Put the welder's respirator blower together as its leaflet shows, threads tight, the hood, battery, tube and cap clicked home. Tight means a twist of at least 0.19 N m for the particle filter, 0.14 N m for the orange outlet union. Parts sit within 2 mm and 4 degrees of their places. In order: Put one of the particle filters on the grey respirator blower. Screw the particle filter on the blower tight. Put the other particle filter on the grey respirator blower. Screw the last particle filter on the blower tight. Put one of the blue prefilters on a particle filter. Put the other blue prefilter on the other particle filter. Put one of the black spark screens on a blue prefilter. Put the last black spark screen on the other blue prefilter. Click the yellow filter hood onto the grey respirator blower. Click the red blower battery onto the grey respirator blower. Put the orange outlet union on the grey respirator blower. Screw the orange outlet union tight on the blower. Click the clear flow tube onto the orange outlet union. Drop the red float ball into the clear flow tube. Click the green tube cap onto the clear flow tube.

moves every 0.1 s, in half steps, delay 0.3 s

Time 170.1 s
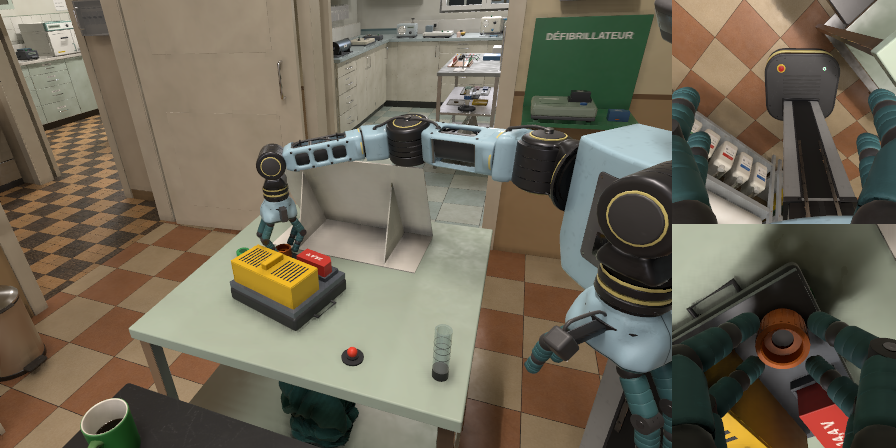C528 R459635483500600500592500539033t519475631i519524631m481525631r481477631e535570478 L560594329500600500461500592112t519566631i519434631m481434631r481566631e602549266

R503484497502412499500r500497500
R501484497500386500500r500498500
R502488499500370500500r500501500e499494498 Le499500503
R504494500500362500500r500503500e499494498
R504496500500358500500
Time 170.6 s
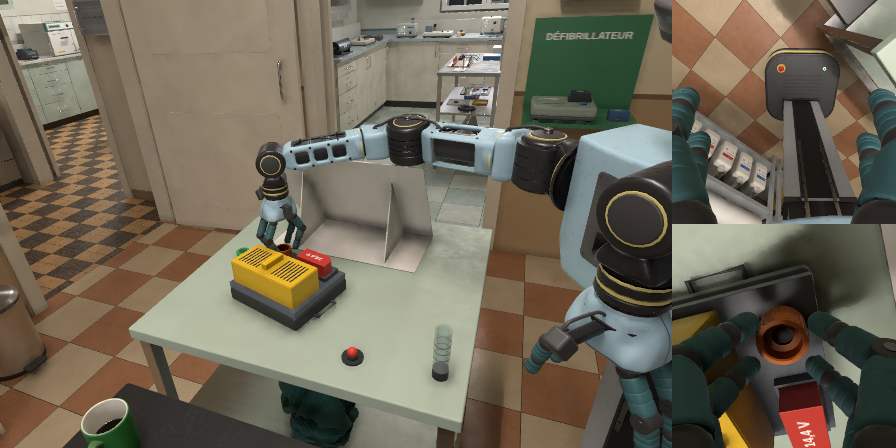C528 R458633482500600500567499575033t519476631i519524631m481525631r481473631e535570478 L560594329501600500461500592112t519566631i519434631m481434631r481566631e602549266

R504496498500358500500
R504498498500358500500
R504498498500358500500
R502498499500358500500
R502498499500358500500e496498495 Le498502501
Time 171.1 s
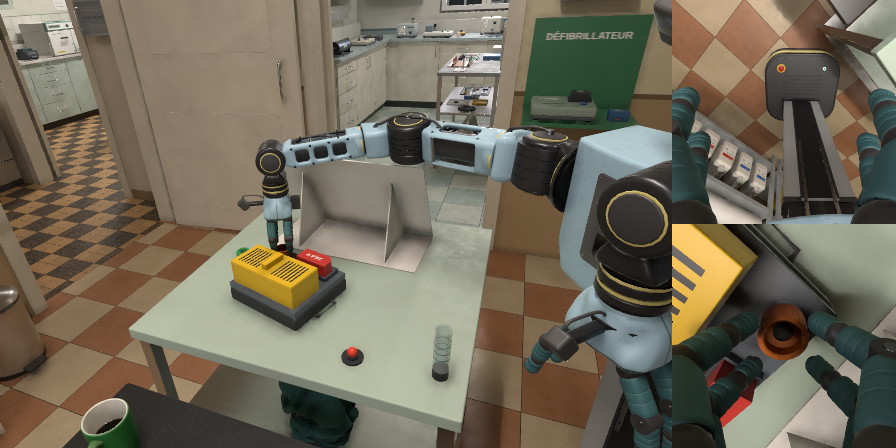C528 R458633482500600500473500596033t519476631i519524631m481525631r481475631e535569479 L560594329501600500461500592112t519566631i519434631m481434631r481566631e602549266

R502498499500358500500
R504498498500358500500
R504498498502358499500
R504498500502358499500
R502498499501358497500
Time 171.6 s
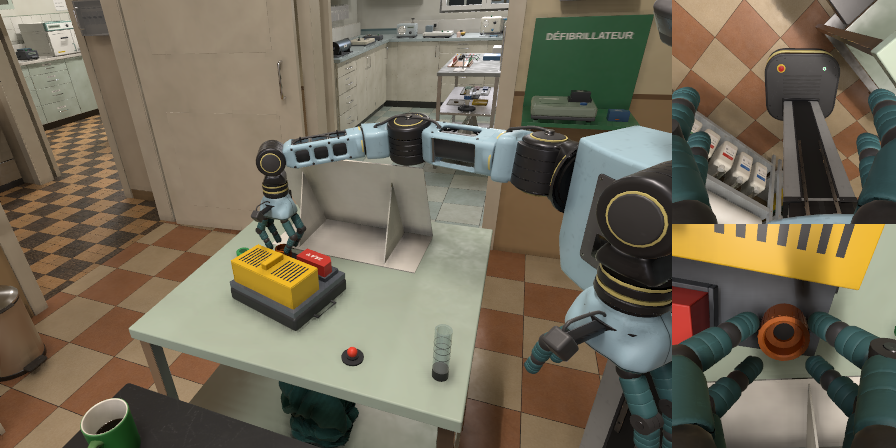C528 R458633482499600500404499527033t519476631i519524631m481525631r481476631e535570479 L560594329501600500461500592112t519566631i519434631m481434631r481566631e602549266

R504498498499358498500e494498496
R504498498499358498500
R504496498500358500500
R504498498500358500500
R504498498500358500500
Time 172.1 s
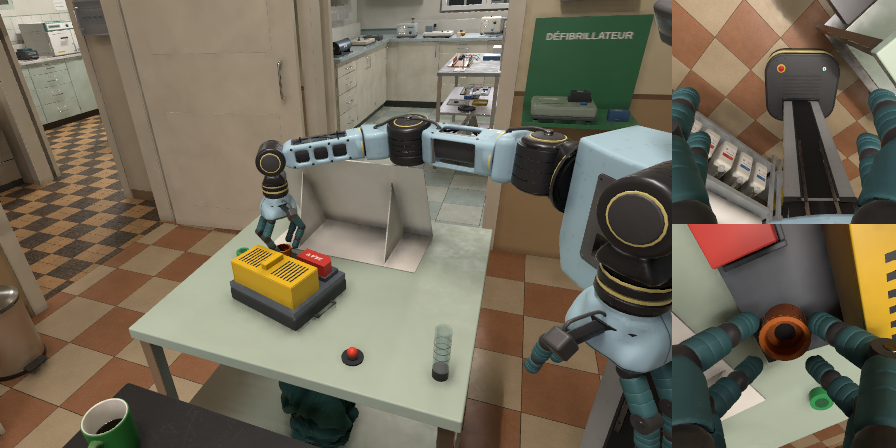C528 R458633482500600500427500432033t519476631i519524631m481525631r481476631e535570479 L559594329501600500461500592112t519566631i519434631m481434631r481566631e602549266

R502498499502358499500
R502498499502358499500e497498497
R502498499500358500500
R504500498500360500500
R504506498500366500500
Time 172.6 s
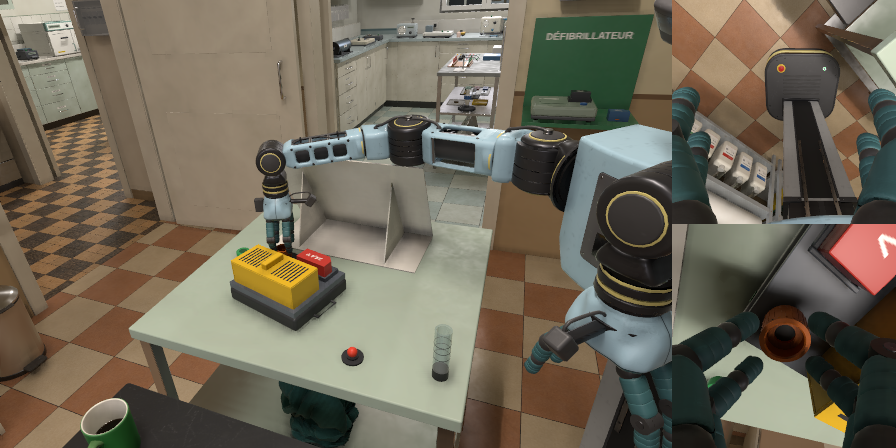C528 R458633483500600500510500400033t519476631i519524631m481525631r481476631e535570479 L560594329501600500461500592112t519566631i519434631m481434631r481566631e602549266

R504510498500384500500
R504510498500408500500
R502506499500438500500
hold
hold
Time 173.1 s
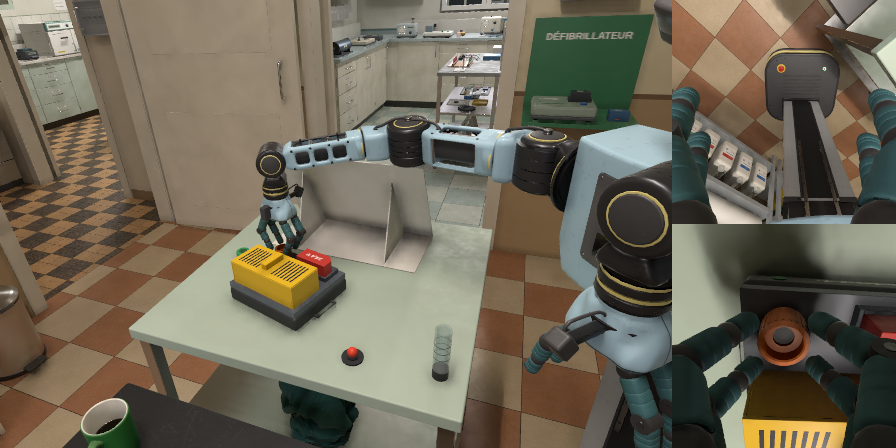C528 R458634482500600500589500455033t519476631i519524631m481525631r481476631e535571478 L560594329501600500461500592112t519566631i519434631m481434631r481566631e602549266

hold
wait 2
R504498498t500504500i500495500m500495500r500505500
hold
Rt500504500i500495500m500495500
Rt500504500i500495500m500495500r500505500
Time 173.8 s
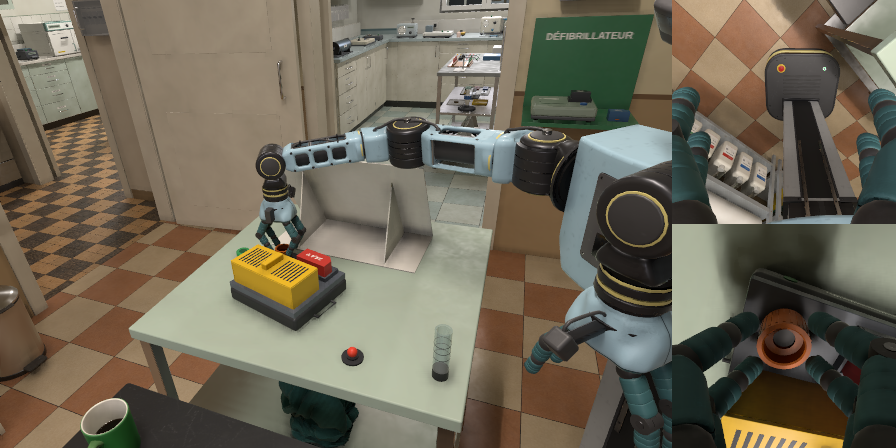C528 R458635483500600500595500468032t519476631i519524631m481524631r481476631e535571478 L560594329501600500461500592112t519566631i519434631m481434631r481566631e602549266

Rt500504500i500495500m500498500r500499500
Rt500504500i500499500m500501500
Rt500503499i500493498m500492498r500508498
Rt500507497i500487495m500486495r500514495
R504498498501510502500t499507497i500485494m500484494r500515495
R504498498501528502500i500487495
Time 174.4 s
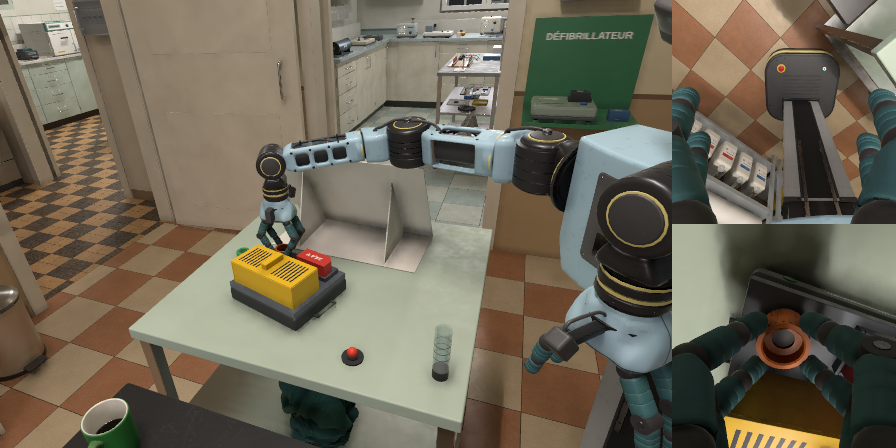C528 R458635483500600500595500468020t519482631i519518631m481520631r481480631e535571478 L560594329501600500461500592112t519566631i519434631m481434631r481566631e602549266

R504496498501556502500m500486495e497494497 Le499500503
R502496499500588500500t500506498
R502496499500614500500t500507497r500514495
R502496499500630500500t500508497i500486494m500483493r500516494
R502496499500638500500t500509496i500484493m500481492r500518493
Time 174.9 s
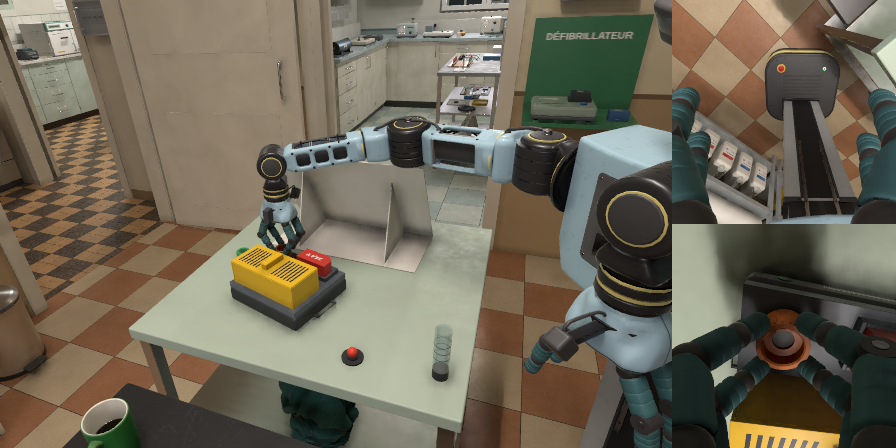C528 R459635482500600500587501450017t519483630i519516631m481518631r481481631e535571479 L560594329501600500461500592112t519566631i519434631m481434631r481566631e602549266

R502496499501642502500t500510497i500483493m500480492r500519493
R503496501501642502500r500518493e497496497
R503496501501642502500t499509497 Le497504499
R503496501500644500500
R503496501498644501500e497498497
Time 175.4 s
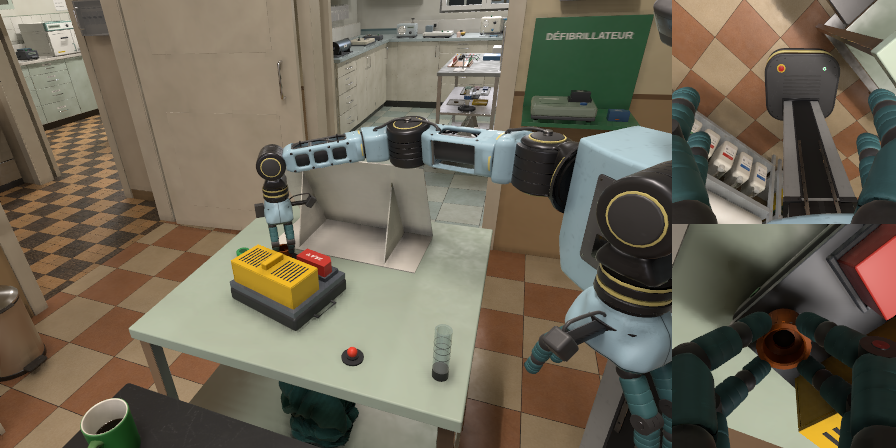C528 R458635482500600501501501400015t520484630i519516631m481517631r481482630e535571479 L560594329501600500461500592112t519566631i519434631m481434631r481566631e603549266

R503496501498644501500
R504496500501642502500
R504496500501642502500
R504496500501642502500
R504496500500644500500e497496497
